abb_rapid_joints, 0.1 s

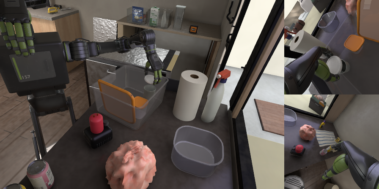R joints 149 10 -89 83 -69 97 -106, 359 36 444, 0 0 -100, 100 0 0, 96, tips 15 -12 123, 21 106 124, 4 106 125, -13 107 122, -28 104 102. L joints 113 115 -83 113 87 -90 6, 264 554 165, -13 -1 -99, -97 -19 13, 72, tips 14 -3 124, 24 -90 125, 6 -90 125, -10 -43 56, -22 -42 51. Torso joints 446. Camera 999 99 676, -71 39 -59, 44 90 7
T_ROB_R: MoveAbsJ [149.0,10.2,-89.1,82.6,-69.0,97.3,-106.0], vmax, fine, tool0;
T_ROB_R: g_MoveTo 96.0;
T_ROB_R: Set_thumb [14.9,-12.0,123.1];
T_ROB_R: Set_index [21.1,105.6,124.2];
T_ROB_R: Set_middle [3.9,106.3,125.3];
T_ROB_R: Set_ring [-12.6,106.7,121.6];
T_ROB_R: Set_little [-28.2,104.3,102.2];
T_ROB_L: MoveAbsJ [113.3,115.4,-83.3,112.7,86.8,-90.1,6.4], vmax, fine, tool0;
T_ROB_L: g_MoveTo 71.7;
T_ROB_L: Set_thumb [14.4,-3.0,124.3];
T_ROB_L: Set_index [24.4,-89.7,125.4];
T_ROB_L: Set_middle [6.1,-89.8,125.0];
T_ROB_L: Set_ring [-9.7,-42.8,55.9];
T_ROB_L: Set_little [-22.0,-42.0,51.2];
Set_torso [445.8];

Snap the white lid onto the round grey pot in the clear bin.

T_ROB_L: MoveAbsJ [113.0,115.8,-84.1,112.8,86.5,-88.9,6.3], vmax, fine, tool0;
T_ROB_L: g_MoveTo 57.1;
T_ROB_L: Set_thumb [15.4,-15.0,125.3];
T_ROB_L: Set_index [23.8,-87.3,125.8];
T_ROB_L: Set_middle [6.1,-81.3,124.2];
T_ROB_L: Set_ring [-9.8,-42.9,55.6];
T_ROB_L: Set_little [-21.4,-41.3,52.1];
